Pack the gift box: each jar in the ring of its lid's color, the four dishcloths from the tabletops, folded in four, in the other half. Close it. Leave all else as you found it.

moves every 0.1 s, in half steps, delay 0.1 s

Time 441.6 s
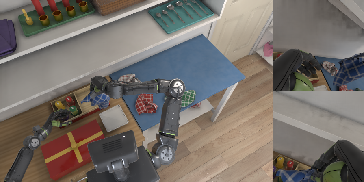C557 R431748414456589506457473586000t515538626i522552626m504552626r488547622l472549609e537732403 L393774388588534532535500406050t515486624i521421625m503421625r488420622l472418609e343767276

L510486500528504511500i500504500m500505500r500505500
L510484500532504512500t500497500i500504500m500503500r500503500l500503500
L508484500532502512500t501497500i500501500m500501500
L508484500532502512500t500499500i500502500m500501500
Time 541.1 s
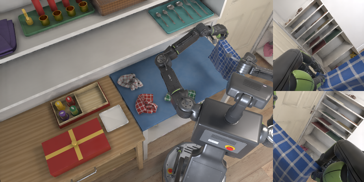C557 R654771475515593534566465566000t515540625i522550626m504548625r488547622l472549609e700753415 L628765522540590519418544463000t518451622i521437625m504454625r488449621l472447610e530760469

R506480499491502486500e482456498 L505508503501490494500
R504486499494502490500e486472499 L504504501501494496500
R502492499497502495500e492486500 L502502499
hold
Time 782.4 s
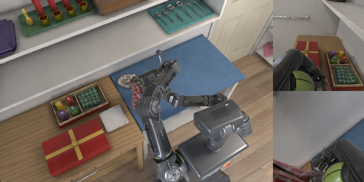C557 R505804452404526511511500599017t515531625i521563626m504563625r487563622l472565609e620815430 L491754437449573545574510567000t515461625i521448626m504453625r487453622l473451609e503711366

Ri500494500m500495500r500495500l500495500
Rt500505500i500493500m500495500r500495500l500495500
Rt500505500i500494500m500495500r500495500l500495500
Rt500505500i500493499m500494500r500495500l500495500
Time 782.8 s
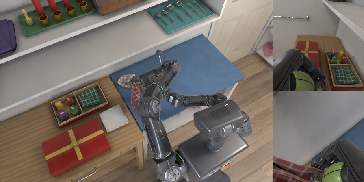C557 R505804452404526511511500599005t515537625i521556626m504557626r487557622l472559609e620815430 L491754437449573545574510567000t515461625i521448626m504453625r487453622l473451609e503711366

Rt500505500i500493498m500494500r500494500l500495500
Rt500507499m500494499r500495500l501495500
Rt500507499m500495499r500494500l501495500
Rt500505498i499497499m500499499
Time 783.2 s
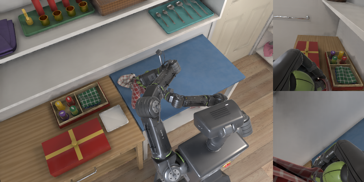C557 R505804452404526511511500599000t515539626i522552626m504550626r487551622l472553609e620815430 L491754437449573545574510567000t515461625i521448626m504453625r487453622l473451609e503711366

Rt501510497i499494498m501498499
Rt501514495i499491497m501497498l500499500
Rt501515495
Ri499491497
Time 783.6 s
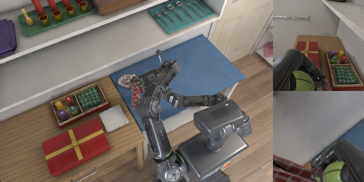C557 R505804452404526511511500599000t515540625i521552626m504549625r487547622l473549609e620815430 L491754437449573545574510567000t515461625i521448626m504453625r487453622l473451609e503711366

R499498498
hold
R499496496
R499496496
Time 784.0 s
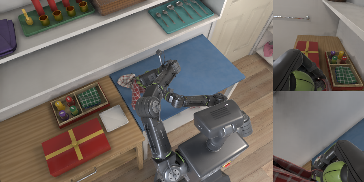C557 R505804452404526511511500599000t515540625i522551626m504549625r487547622l473549609e619815430 L491754437449573545574510567000t515461625i521448626m504453625r487453622l473451609e503711366

hold
R499498498
hold
hold
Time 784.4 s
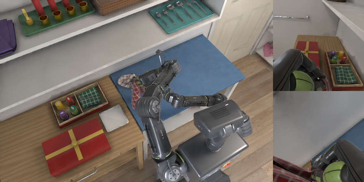C557 R505803451404526511511500599000t515540625i522551626m504549625r487547622l473549609e619815430 L491754437449573545574510567000t515461625i521448626m504453625r487453622l473451609e503711366

hold
hold
hold
hold
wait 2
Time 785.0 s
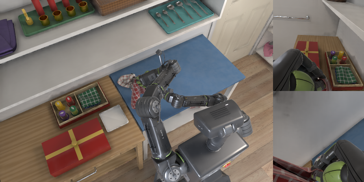C557 R504803451404526511511500599000t515540625i522551626m504549625r487547622l473549609e619815430 L491754437449573545574510567000t515461625i521448626m504453625r487453622l473451609e503711366

hold
hold
hold
hold
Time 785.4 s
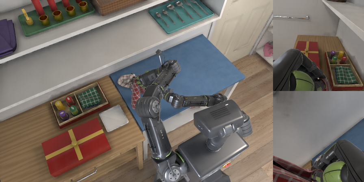C557 R504804451404526511511500599000t515540625i522551626m504549625r487547622l473549609e619815430 L491754437449573545574510567000t515461625i521448626m504453625r487453622l473451609e503711366

hold
hold
hold
hold
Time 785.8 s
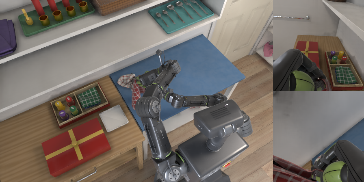C557 R504804451404526511511500599000t515540625i522551626m504549625r487547622l473549609e619815430 L491754437449573545574510567000t515461625i521448626m504453625r487453622l473451609e503711366

hold
hold
hold
hold
hold
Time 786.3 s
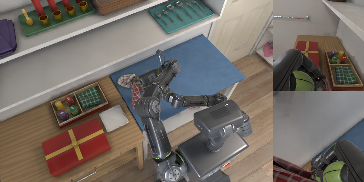C557 R505804451404526511511500599000t515540625i522551626m504549625r487547622l473549609e619815430 L491754437449573545574510567000t515461625i521448626m504453625r487453622l473451609e503711366

hold
hold
hold
hold
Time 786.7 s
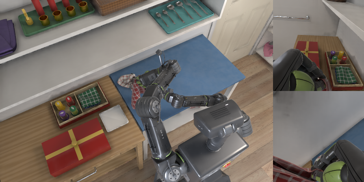C557 R504804451404526511511500599000t515540625i522551626m504549625r487547622l473549609e619815430 L491754437449573545574510567000t515461625i521448626m504453625r487453622l473451609e503711366

hold
hold
hold
hold
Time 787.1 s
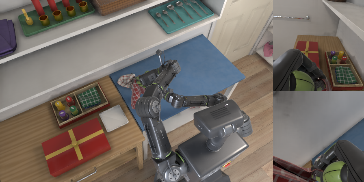C557 R504804451404526511511500599000t515540625i522551626m504549625r487547622l473549609e619815430 L491754437449573545574510567000t515461625i521448626m504453625r487453622l473451609e503711366

hold
hold
R505494505505494495500 L503502495496506501500
R513490515512490491500 L508504494491514504500
R519486525518488486500 L510506492487520505500
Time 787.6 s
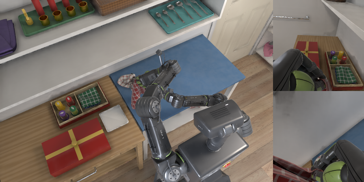C557 R505803452404527510509498600000t515540625i522551626m504549625r487547622l473549609e620814431 L491755437450574545575511566000t515461625i521448626m504453625r487453622l473451609e503711366

R522484528520486484500e539454527 L512506493487522505500
R522482528522484485500e541448528 L512508493487522505500
R520482527523484483500 L512508493487522505500
R518484527521484482500 L512510494485522505500
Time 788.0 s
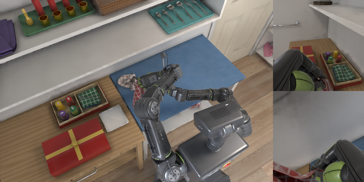C557 R509801458407536504498483599000t515540625i522551626m504549625r487547622l473549609e628805436 L493757436454576545583520552000t515461625i521448626m504453625r487453622l473451609e502710364

R518482527521486482500 L512510494485522505500
R519482525520486484500 L512510494487522505500
R519480525522484485500 L513510495487522505500e500492492
R519480523523484483500 L513512495485522505500
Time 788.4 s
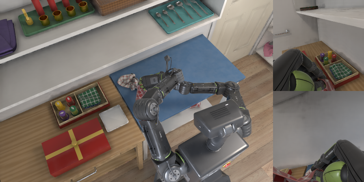C557 R514798464412547501485470594000t515541625i522551626m504549625r487547622l473549609e635795440 L496759435458580544590528535000t515461625i521448626m504453625r487453622l473451609e500709362

R519480523523484483500 L515512495485522505500
R517480523520484484500 L513512497487522505500
R515478522520486484500 L513512497487524505500
R515478522521486482500 L513512497487522505500
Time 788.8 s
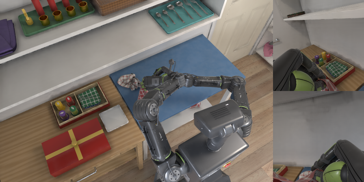C557 R518795470418557499469458585000t515541625i522551626m504549625r487547622l473549609e640784442 L500762435462583541593535516000t515461625i521448626m504453625r487453622l473451609e500708361

R516480520523484483500 L515514497485522505500
R518478521522484485500 L515516499485524505500
R518478521520486484500 L515514499487522505500
R514476518521484482500m500496498e502416499 L515514499487522505500e500502502
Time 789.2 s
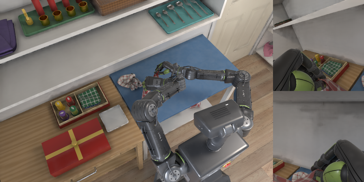C557 R522791475426567500455450574000t514541625i522551626m504550625r487547622l473549609e643772443 L503766435466586538592539496000t515461625i521448626m504453625r487453622l473451609e499708360

R514478518521484482500e497408495 L516514500487522505500
R514478518523484483500e490406491 L515516499485524505500
R513480515521486482500e483402486 L516516502485524505500
R513476515520486484500 L516516504487522505500
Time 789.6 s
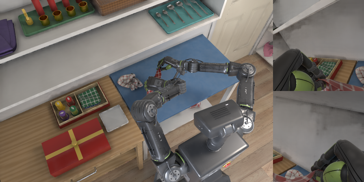C557 R526787480434575503440446559000t514541625i522551626m504549625r487547622l473549609e643754442 L507770436468589534588541476000t515461625i521448626m504453625r487453622l473451609e498709360

R515476516520486484500 L518516504487522505500
R517476516523486483500 L518516504487522505500e489514510
R515476516523486483500e460424470 L518516502487522505500e480522514
R513478513521486482500e472454481 L518516504487522503500e483520512
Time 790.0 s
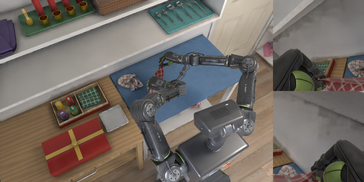C557 R529782484443581509429445544000t514541625i522551626m504549625r487547622l473549609e637732436 L511774437470591529581540457000t515461625i521448626m504453625r487453622l473451609e497710362

R512480511518486484500e486478491 L515516506487520503500
R510484509513490487500e493490494 L514512503491516504500
R507490504508494492500 L508506500495510503500
R502494499505496495500 L504502499498506501500
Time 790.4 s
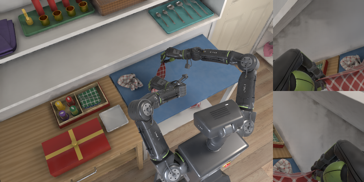C557 R532778488451586515419449529000t514541625i522551626m504549625r487547622l473549609e633725433 L514777439471592525573538443000t516461625i521448626m504453625r487453622l473451609e495713364

hold
hold
hold
hold
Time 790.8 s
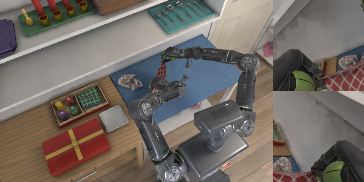C557 R533778488453587516418450527000t514541625i522551626m504549625r487547622l473549609e633724433 L515778439471593524571538440000t516461625i521448626m504453625r487453622l473451609e495713364

R500496498
hold
hold
hold
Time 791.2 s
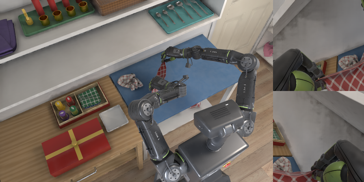C557 R533778488453587516418450527000t514541625i522551626m504549625r487547622l473549609e633724433 L515778439471593524571538440000t516461625i521448626m504453625r487453622l473451609e495713364

hold
hold
hold
hold
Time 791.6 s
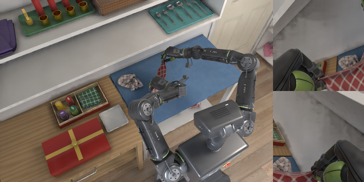C557 R533778488453587516418450527000t514541625i522551626m504549625r487547622l473549609e633724433 L515778439471593524571538440000t516461625i521448626m504453625r487453622l473451609e495713364

hold
hold
hold
hold
hold
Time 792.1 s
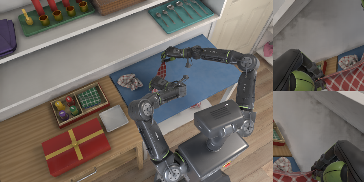C557 R533778488453587516418450527000t514541625i522551626m504549625r487547622l473549609e633724433 L515778439471593525571538440000t516461625i521448626m504453625r487453622l473451609e495713364

hold
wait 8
Re510516509
hold
Re516524512
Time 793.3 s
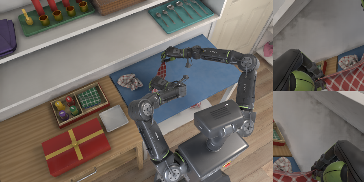C557 R533778488453587516418450527000t514541625i522551626m504549625r487547622l473549609e634725433 L515778439471593525571538440000t516461625i521448626m504453625r487453622l473451609e495713364

L499498496
Re514526511
hold
R499496498501500502500e512528511
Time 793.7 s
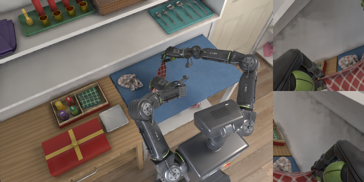C557 R533778488453587516418450527000t514541625i522551626m504549625r487547622l473549609e636730435 L515778439471593524571538440000t516461625i521448626m504453625r487453622l473451609e495713364

Re514530511
R501498496500500500500e512530511
Re508526510
R499498496e508528510
